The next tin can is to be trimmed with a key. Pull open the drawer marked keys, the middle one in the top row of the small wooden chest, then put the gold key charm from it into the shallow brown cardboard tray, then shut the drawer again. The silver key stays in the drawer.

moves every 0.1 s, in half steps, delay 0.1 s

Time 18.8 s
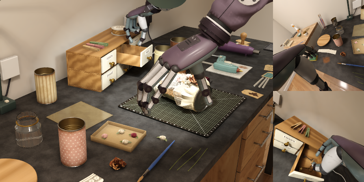C525 R500607588494599509419490558007t515524639i516557640m507535580r491532570l478532562e591515516 L523585416500600500598500518114t515524637i521391641m504391641r487390636l472389618e636503425

R510492500508548490500t501511498i501491497m500500498r500500498l500500498
R510492500508548490500t500502500i500499500m500499500r499500500l500501500
R510492500508550490500i499505502m500500501r500500501l500500501
R512496498506550490500
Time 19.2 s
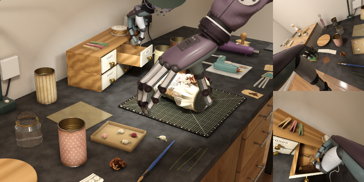C525 R502606589503599513438492578000t516531638i516550638m507535578r491532569l478532561e581516504 L523585416500600500598500518114t515524637i521391641m504391641r487390636l472389618e636503425

R510496498506548490500i499504501
R512498498506548490500
R510498498506548488500
R512498500506548488500
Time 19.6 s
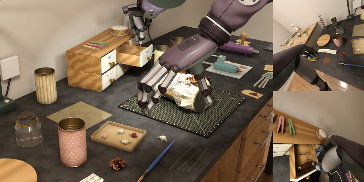C525 R504606589512598514462492592005t515526639i515558641m507535580r492532570l478531563e574520498 L523585416500600500598500518114t515524637i521391641m504391641r487390636l472389618e636503425

R510506498508546488500
R508518498512544490500
R504538496516540488500
R502558496522536488500
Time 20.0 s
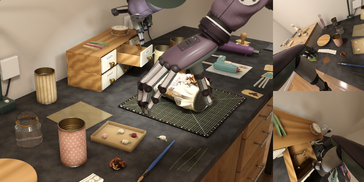C525 R506608589523596514490488599005t515526639i515558641m507535580r492532570l478531563e565533496 L523585416500600500598500518114t515524637i521391641m504391641r487390636l472389618e636503425

R500566496522528488500
R502560496518520492500
R502544498
R504528498
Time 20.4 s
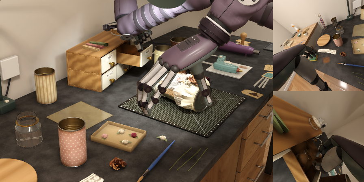C525 R506617589531593520504478597005t515526639i515558641m507535580r492532570l478531563e560544495 L523585416500600500598500518114t515524637i521391641m504391641r487390636l472389618e636503425

R502514498502502498500
R502506498
hold
hold
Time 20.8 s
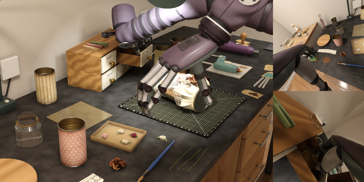C525 R506621589532592521506476597005t515526639i515558641m507535580r492532570l478531563e559548495 L523585416500600500598500518114t515524637i521391641m504391641r487390636l472389618e636503425

hold
R500498498502498502500
R494498500504498504500
R488498500508498506500
R484498502510498506500t500500501
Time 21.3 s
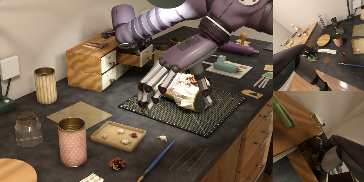C525 R505621589532592522506475597005t515526639i515558641m507535580r492532570l478531563e559548495 L523585416500600500598500518114t515524637i521391641m504391641r487390636l472389618e636503425

R486496502510498506500
R490494500508498506500t501499501e498500500
R498488496502500504500
R504484492494500502500t502499500
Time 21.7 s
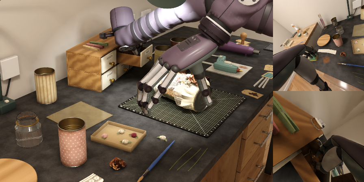C525 R503621590528592527505470595005t514527640i515558641m507535580r492532570l478531563e558550493 L523585416500600500598500518114t515524637i521391641m504391641r487390636l472389618e636503425

R512488486480500502500
R516494478468500502500
R514502478468500504500
R508508482476500502500t499500500
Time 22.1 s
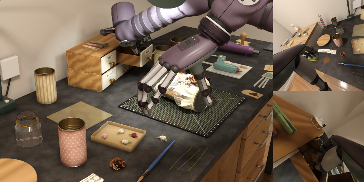C525 R503620588527594519506479598006t516526640i515558641m507535580r492532570l478531563e560545496 L523585416500600500598500518114t515524637i521391641m504391641r487390636l472389618e636503425

R504512492486500504500
R498508498494500504500
R492504504498498510500
R486502506500498514500t501500500
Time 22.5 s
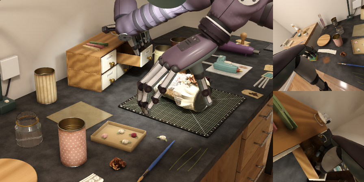C525 R504622585525596509506490599006t514526640i515558641m507535580r492532570l478531563e561544499 L523585416500600500598500518114t515524637i521391641m504391641r487390636l472389618e636503425

R484502508502498518500
R482500508502498518500t503500500
R486500506502498516500t504500500
R490498506502498514500
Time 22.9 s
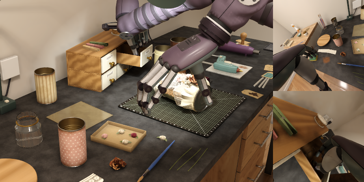C525 R501622586517598509506490599005t513526639i515558641m507535580r492532570l478531563e562543499 L523585416500600500598500518114t515524637i521391641m504391641r487390636l472389618e636503425

R496490502500498510500t504499500
R500476500500494508500
R504456498496484506500t501499500
R506438496492472508500t499500500
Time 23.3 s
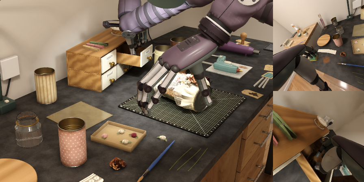C525 R499621587511599509505490599006t517526639i515558641m507535580r492532570l478531563e563540499 L523585416500600500598500518114t515524637i521391641m504391641r487390636l472389618e636503425

R506430496488462510500t498500500
R506428496486458512500
R506432496488460512500
R506440498490466510500
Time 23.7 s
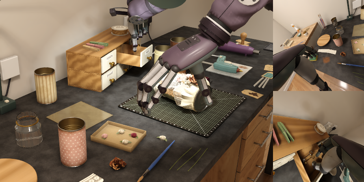C525 R499611587505600505486496599006t515526639i515558641m507535580r492532570l478531563e570528500 L523585416500600500598500518114t515524637i521391641m504391641r487390636l472389618e636503425

R504460498
R502478498496490504500
R502492498498496502500
hold
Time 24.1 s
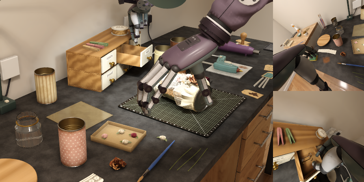C525 R499603586500600501472499596006t515526639i515558641m507535580r492532570l478531563e576520503 L523585416500600500598500518114t515524637i521391641m504391641r487390636l472389618e636503425

hold
R502496498
R504500500500496498500
R506506506498488494500
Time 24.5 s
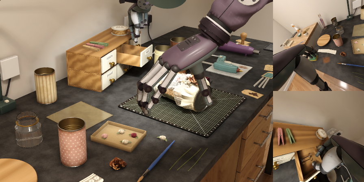C525 R499603586500600500471500596006t515526639i515558641m507535580r492532570l478531563e576520503 L523585416500600500598500518114t515524637i521391641m504391641r487390636l472389618e636503425

R508516512496480490500
R510524518494470486500
R512530518494468486500
R512536516494470486500
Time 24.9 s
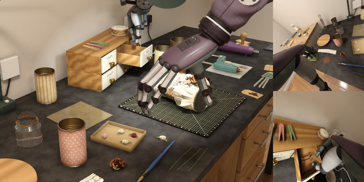C525 R500606588505600499462503592006t515526639i515558641m507535580r492532570l478531563e577522507 L523585416500600500598500518114t515524637i521391641m504391641r487390636l472389618e636503425

R510546512496478490500
R506556506
R504558500
R502548498
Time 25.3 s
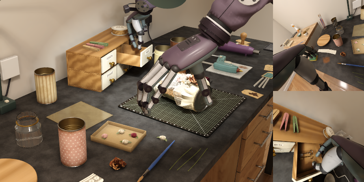C525 R502613591512599497450509586006t515526639i515558641m507535580r492532570l478531563e577527512 L523585416500600500598500518114t515524637i521391641m504391641r487390636l472389618e636503425

R502534498
R502520500
R502510500
hold
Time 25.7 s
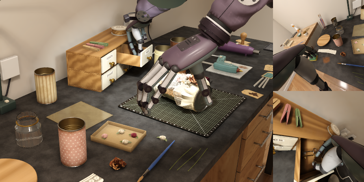C525 R502621591512599497449509586006t515526639i515558641m507535580r492532570l478531563e575530512 L523585416500600500598500518114t515524637i521391641m504391641r487390636l472389618e636503425

hold
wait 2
R504502494500508496500i500502500
R506502490502518492500
R508502488502528488500i500503501
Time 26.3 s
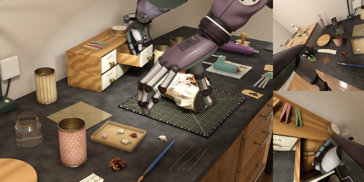C525 R502621591512599497450509586006t515526639i515557640m507535580r492532570l478531563e575531512 L523585416500600500598500518114t515524637i521391641m504391641r487390636l472389618e636503425

R508502486502536486500
R510502486502542488500
R510502488502546492500
R512502488500546496500i499502501
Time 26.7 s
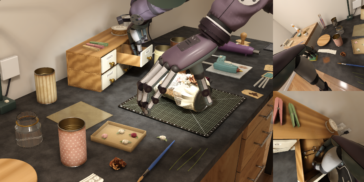C525 R503621589518598496467510594006t515526639i515558640m507535580r492532570l478531563e570535509 L523585416500600500598500518114t515524637i521391641m504391641r487390636l472389618e636503425

R510500488500546498500
R512498490500546500500
R510498490500542498500
R510492492500530500500
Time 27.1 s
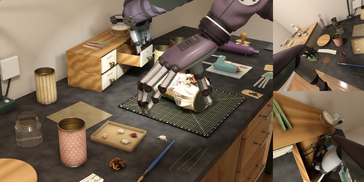C525 R504621587518598491493510599007t515526639i515559641m507535580r492532570l478531563e567540507 L523585416500600500598500518114t515524637i521391641m504391641r487390636l472389618e636503425

R506486494500518500500i500500501
R504472496502504502500i500499500
R502458498504492506500
R500444498508480510500
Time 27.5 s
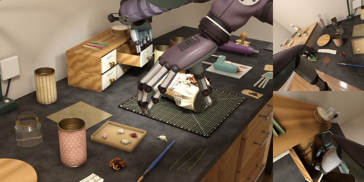C525 R505620587516598489507510599007t515525639i515560642m507535580r492532570l478531563e566542507 L523585416500600500598500518114t515524637i521391641m504391641r487390636l472389618e636503425

R496438496510470516500
R488438496510464518500
R482442494508460520500
R480448494506464518500
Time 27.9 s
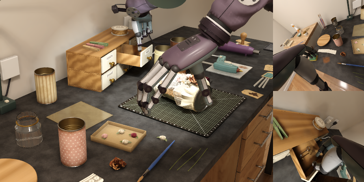C525 R503611587510599496492505599007t515525639i515559641m507535580r492532570l478531563e570529504 L523585416500600500598500518114t515524637i521391641m504391641r487390636l472389618e636503425

R482456494506468516500
R488470496504480512500e524472504
hold
hold
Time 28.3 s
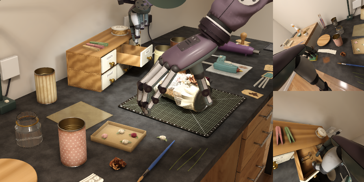C525 R499604586501600500472500596007t515525639i515559641m507535580r492532570l478531563e576520503 L523585416500600500598500518114t515524637i521391641m504391641r487390636l472389618e636503425

hold
hold
R502502500500492502500i500498499
R502508502498482502500t500504499i501494498m500500499r500500499l500501499
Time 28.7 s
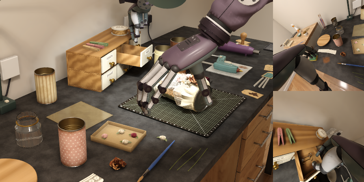C525 R499603586500600500471500596007t515525639i515559641m507535580r492532570l478531563e577520503 L523585416500600500598500518114t515524637i521391641m504391641r487390636l472389618e636503425

R502516506498472504500t500502500i500498500m500499500l500501500
R502522508498464506500t500505499i500495498m500500499l500500499
R502526510498462506500t501510498i501490496m500500496r500500496l500500497
R500530508498464506500t500499501i500501501m500500501r500500501l500500501
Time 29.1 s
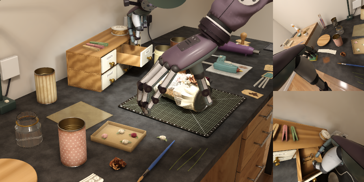C525 R499607588498600499456500590000t515530639i515553639m507535579r492532569l478532562e579520506 L523585416500600500598500518114t515524637i521391641m504391641r487390636l472389618e636503425

R500540506498474506500
R500550502498484504500l500500502
R500556500
R500554500
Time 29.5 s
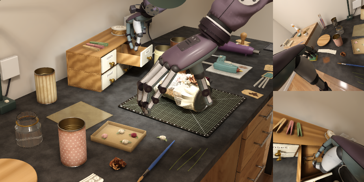C525 R498614589496600497444500583002t515528640i515556641m507535580r492532570l478532563e581522512 L523585416500600500598500518114t515524637i521391641m504391641r487390636l472389618e636503425

R500540500
R502528500
R502516498
R502510498
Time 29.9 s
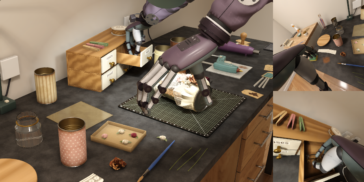C525 R498621589496600497443500582003t515528640i515556641m507535580r492532570l478532563e579525513 L523585416500600500598500518114t515524637i521391641m504391641r487390636l472389618e636503425

hold
hold
hold
R502500498500502500500i500501500
R504500496500510498500
